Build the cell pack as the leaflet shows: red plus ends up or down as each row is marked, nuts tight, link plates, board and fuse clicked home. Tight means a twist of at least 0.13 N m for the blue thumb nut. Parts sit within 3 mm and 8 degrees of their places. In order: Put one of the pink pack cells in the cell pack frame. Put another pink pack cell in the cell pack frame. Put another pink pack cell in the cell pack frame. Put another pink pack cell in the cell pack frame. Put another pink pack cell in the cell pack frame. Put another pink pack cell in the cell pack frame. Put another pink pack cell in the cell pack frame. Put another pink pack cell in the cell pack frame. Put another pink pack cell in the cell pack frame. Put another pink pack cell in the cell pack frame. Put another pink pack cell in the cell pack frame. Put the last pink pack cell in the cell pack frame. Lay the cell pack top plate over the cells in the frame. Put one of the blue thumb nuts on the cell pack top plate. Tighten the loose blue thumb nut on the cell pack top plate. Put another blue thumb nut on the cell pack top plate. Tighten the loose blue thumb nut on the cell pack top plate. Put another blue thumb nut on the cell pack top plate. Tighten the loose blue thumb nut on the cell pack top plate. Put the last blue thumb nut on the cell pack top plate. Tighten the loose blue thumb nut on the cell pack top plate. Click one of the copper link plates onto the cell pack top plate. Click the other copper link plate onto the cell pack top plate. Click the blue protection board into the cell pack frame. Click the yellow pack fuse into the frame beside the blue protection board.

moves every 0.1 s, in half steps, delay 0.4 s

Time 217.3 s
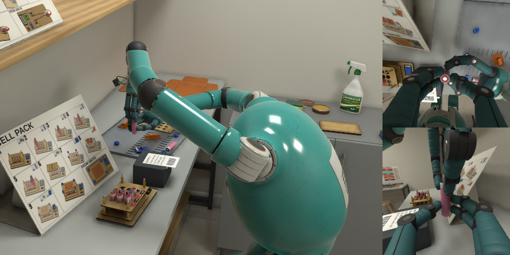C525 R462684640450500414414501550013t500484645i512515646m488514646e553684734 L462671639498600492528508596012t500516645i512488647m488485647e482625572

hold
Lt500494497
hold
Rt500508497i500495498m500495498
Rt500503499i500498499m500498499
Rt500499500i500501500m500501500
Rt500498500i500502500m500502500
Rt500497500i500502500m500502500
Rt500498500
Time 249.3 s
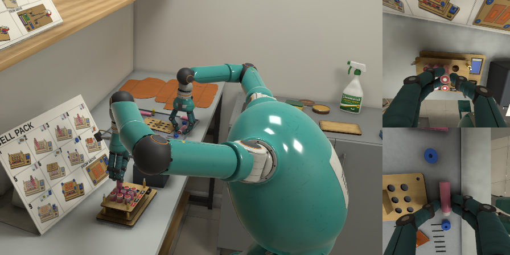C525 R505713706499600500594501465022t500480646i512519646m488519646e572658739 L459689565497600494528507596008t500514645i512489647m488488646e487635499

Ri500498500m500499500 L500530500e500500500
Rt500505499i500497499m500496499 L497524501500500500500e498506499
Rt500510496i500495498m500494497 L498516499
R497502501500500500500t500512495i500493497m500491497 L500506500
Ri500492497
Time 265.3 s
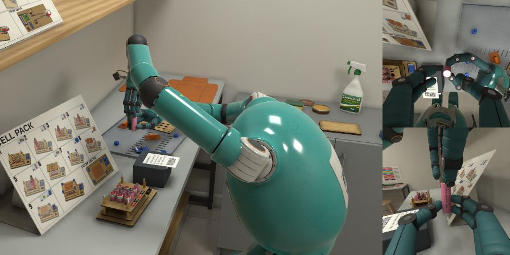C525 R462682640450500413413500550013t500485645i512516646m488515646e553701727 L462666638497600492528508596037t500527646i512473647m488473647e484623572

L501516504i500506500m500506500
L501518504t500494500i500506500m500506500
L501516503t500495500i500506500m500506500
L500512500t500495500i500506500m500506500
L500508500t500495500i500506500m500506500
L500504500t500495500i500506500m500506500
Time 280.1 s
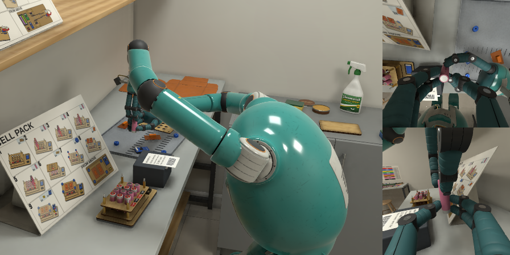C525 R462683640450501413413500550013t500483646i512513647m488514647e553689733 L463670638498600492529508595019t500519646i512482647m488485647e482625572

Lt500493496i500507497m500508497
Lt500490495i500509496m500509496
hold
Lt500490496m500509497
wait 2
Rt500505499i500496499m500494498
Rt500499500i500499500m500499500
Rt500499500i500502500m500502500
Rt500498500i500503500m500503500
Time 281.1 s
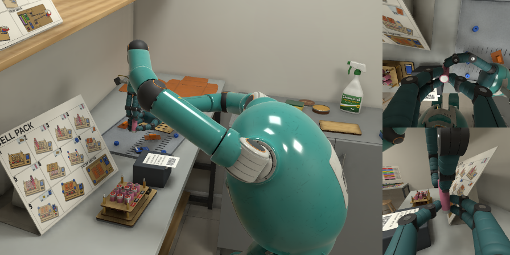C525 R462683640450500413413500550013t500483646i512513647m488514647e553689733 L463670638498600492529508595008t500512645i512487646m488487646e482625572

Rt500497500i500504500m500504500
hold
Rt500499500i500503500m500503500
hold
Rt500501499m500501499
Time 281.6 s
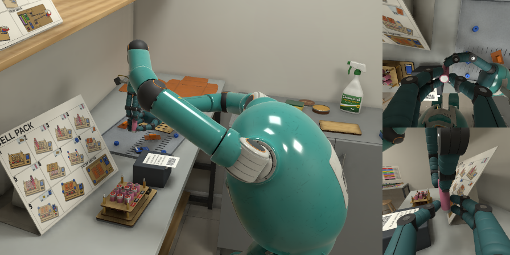C525 R462684640450501413413500550018t500481646i512516647m488516647e553689733 L463670638498600492529508595008t500512645i512487646m488487646e482625572

hold
R501500503 L499498497
R504500508 L496498494
R508500515 L492498485
R513498523503500499500e523500506 L490498472500498500500
R517498537513500494500e533480515 L490496455
R523498552523500488500e539450523 L492496434
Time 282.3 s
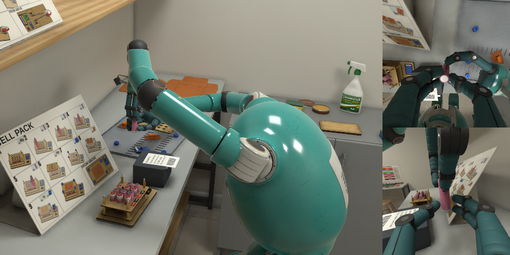C525 R463683640450501413413500550022t500480645i512519647m488519646e553689733 L463670638498600492529508595008t500512645i512487646m488487646e482625571

R526498561533500481500e539416528 L494498414
R528496568542500476500e538382525 L496498396
R529496573549500474500e530370512 L499498386
R528494574551500472500 L501498380
R528496576552500471500 L502498383
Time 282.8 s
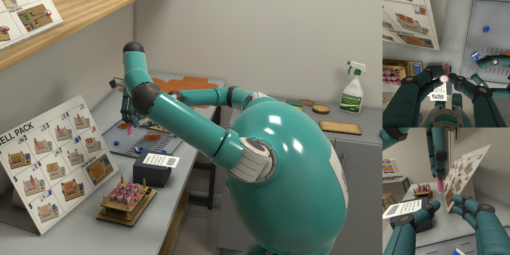C525 R467684651451514414413500550022t500480645i512519647m488519646e560684736 L460669626498600492528508596008t500512645i512487646m488487646e479624561

R530502577550500468500 L501506380
R528494576552500471500 L501498387
R528494576553500473500 L502502396
R528496576553500473500 L502510416
R526498576552500471500 L500518441
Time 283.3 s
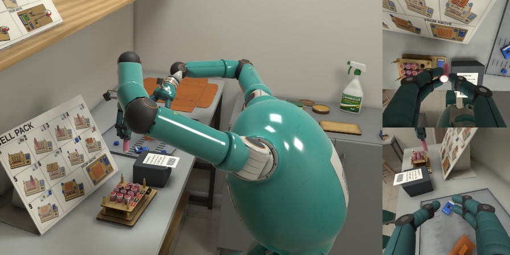C525 R476683671461562432413500550022t500480645i512519647m488519646e568654739 L460669594498600493528508596008t500512645i512487646m488487646e478624530

R526500574550500470500 L498526466
R528500576549500472500 L499534485
R530498581543500476500 L501536496
R533498586533500481500 L502536501
R536496596521498488500 L502534501
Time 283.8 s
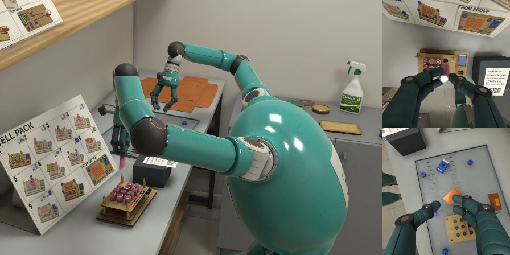C525 R484683693482593469413500550022t500480645i512519647m488519646e563649737 L461672572498600493528508596008t500512645i512487646m488487646e485627507

R542496604511498493500 L500532500e501508496
R544494609505500497500 L500524500e503502497
R546494612 L500514500
R541490606 L500506500
R537496594
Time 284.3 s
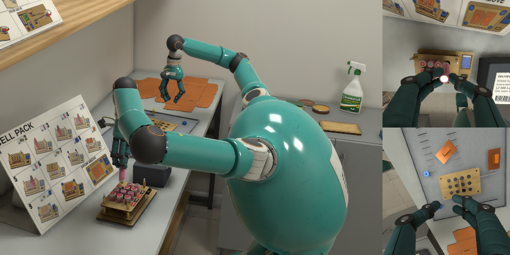C525 R494682718499600498413500550022t500480645i512519647m488519646e562646737 L461682571498600492528508596008t500512645i512487646m488487646e485631505

R529496573
R519496550
R510498526
R505500510
R501500503
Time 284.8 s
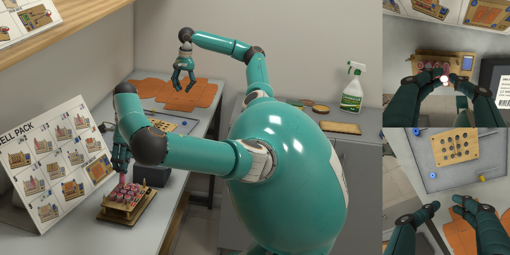C525 R506680746500600499413500550022t500480645i512519647m488519646e577638735 L461685570498600492528508596008t500512645i512487646m488487646e485632504

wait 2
L499502502
L499504502501500498500
L500508500500500494500
L500512500500500494500
L500514500499500496500
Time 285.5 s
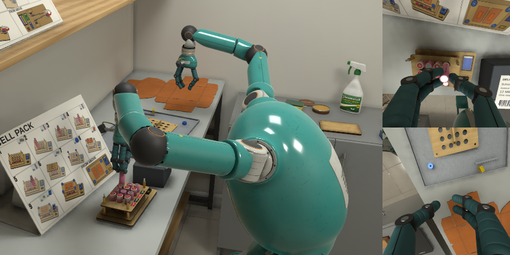C525 R508680751500600500413500550022t500480645i512519647m488519646e579636735 L461685570498600492528508596008t500512645i512487646m488487646e485632504

L500514500
L500510500
L500506500
L500504500
hold
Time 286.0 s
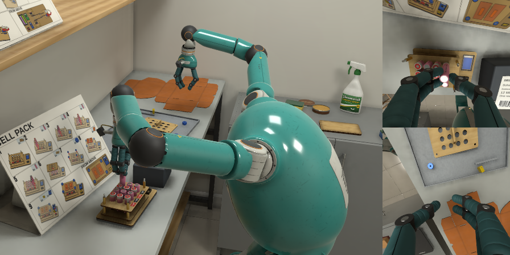C525 R508680751500600500413500550022t500480645i512519647m488519646e579636735 L461687571502600492529507596008t500512645i512487646m488487646e484633505

hold
hold
L500508500
L500518500
L500526500
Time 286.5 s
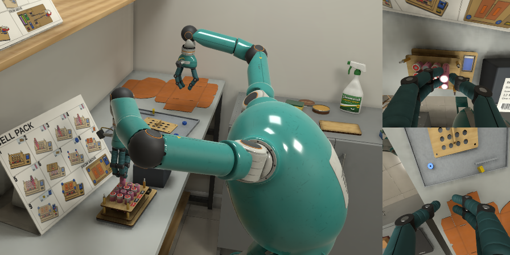C525 R508680751500600500413500550022t500480645i512519647m488519646e579636735 L461689571502600492529507596008t500512645i512487646m488487646e484634505

L498530499
L500524500
L500516500
hold
hold
hold
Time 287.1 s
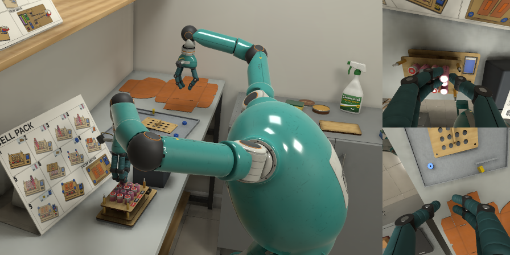C525 R508680751500600500413500550022t500480645i512519647m488519646e579636735 L461694571502600492529507596008t500512645i512487646m488487646e483636504

Lt500495498i500504499m500504499
Lt500500499i500501500m500501500
Lt500502500i500498500m500499500
Lt500503500i500497500m500497500
hold
hold
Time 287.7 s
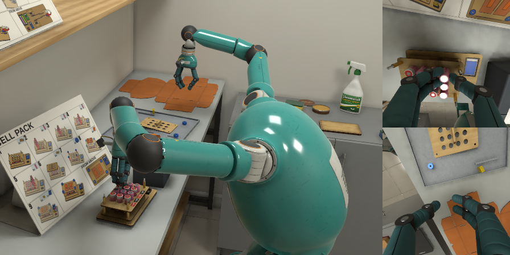C525 R508680751500600500413500550022t500480645i512519647m488519646e579636735 L461696571502600492529507596009t500513645i512486646m488487647e483637504

hold
Li500498500
L500496500
L500490500
L500476500
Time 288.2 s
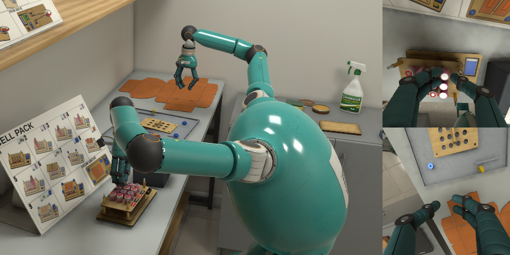C525 R508680751500600500413500550022t500480645i512519647m488519646e579636735 L461696571502600492529507596014t500516645i512485646m488484647e483637504

L501458498i500501500
L504446487t500501500i500501500
L510442470502500501500
L515450446m500499500e541480452
L522462421504500499500t500501500
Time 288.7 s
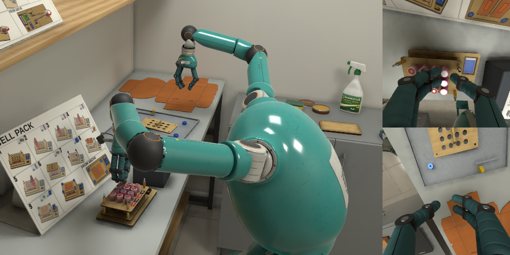C525 R508680751500600500413500550022t500480645i512519647m488519646e579636735 L461692571502600492529507596015t500516645i512483646m488484647e483636504

L527474404504500499500
L528482394504500501500
L530486390504500501500
L531488390504500501500
L530488396
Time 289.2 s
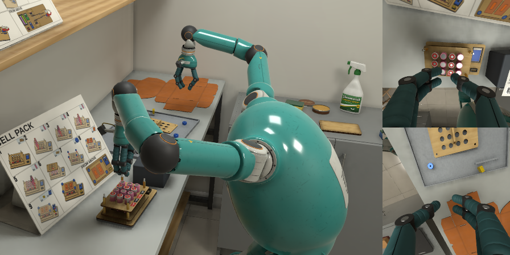C525 R508680751500600500413500550022t500480645i512519647m488519646e579636735 L464679557501600495529504596016t500517645i512484646m488483647e492632495

L525490409503500499500
L519492428503500499500
L514494452502500501500
L506496475i500499500
L501498490
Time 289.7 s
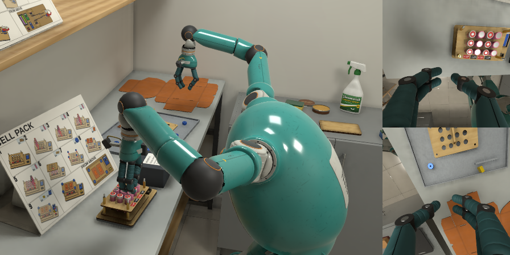C525 R508680751500600500413500550022t500480645i512519647m488519646e579636735 L472676528500600499529501596017t500518645i512484646m488483647e516635474

hold
hold
hold
B500502502
B500508508
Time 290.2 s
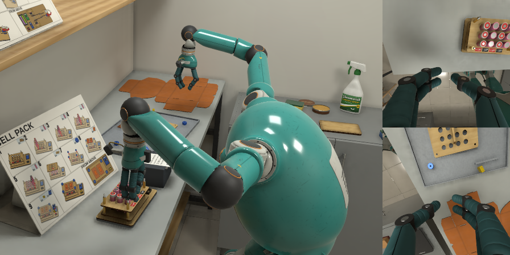C525 R508680751500600500413500550022t500480645i512519647m488519646e579636735 L475675519500600500529500596017t500518645i512483646m488483647e527637469

B500516515
B500523522
B500528527
B499530529
B499529529
L502500501 B500526525
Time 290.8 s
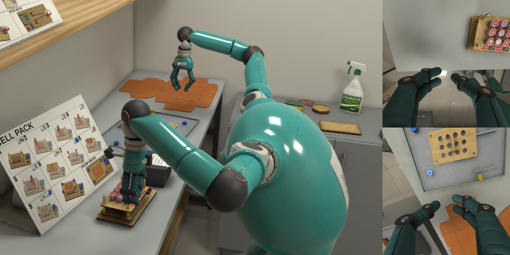C525 R502680744500600499412500547022t500480645i512519647m488519646e575636731 L476674512500600500526500597017t500518645i512483646m488483647e529637465

B500520519
B500512512
hold
hold
hold
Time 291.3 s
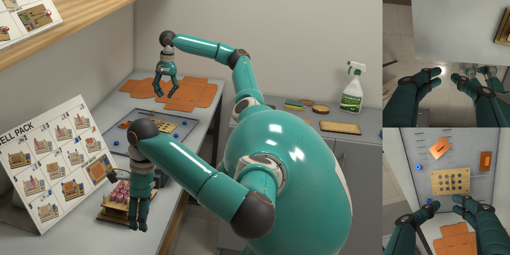C525 R485680720500600500407500538022t500480645i512519647m488519646e559636715 L483675485500600500516500599017t500518645i512483646m488483647e540637445

hold
hold
hold
hold
R500512500t500501500i500499499m500499500
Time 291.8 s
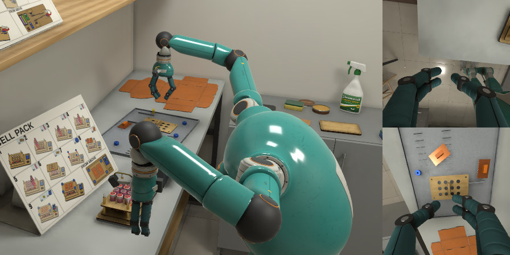C525 R483680717500600500407500537022t500480645i512519647m488519646e556636711 L484675483500600500514500599017t500518645i512483646m488483647e543637441

R500528500501500503500t500502500i500497499
R502548501502500507500t500505498i500495498m500496499
R504566501504500508500t500501500i500499500m500499500
R504574501504500508500t500499501i500501501
R502572501501500509500
